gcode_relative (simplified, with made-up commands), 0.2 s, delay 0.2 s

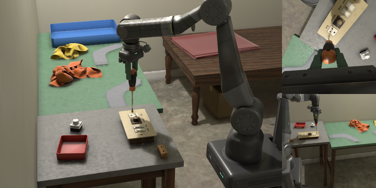R 453 -315 216, 0 0 -100, 76 65 0, 31. Base. Camera 758 1290 960, -19 -87 -45, -98 22 -1

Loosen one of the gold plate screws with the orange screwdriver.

G91 G1 X0.0 Y0.0 Z0.0 A0.0 B0.0 C-24.8 S21.6
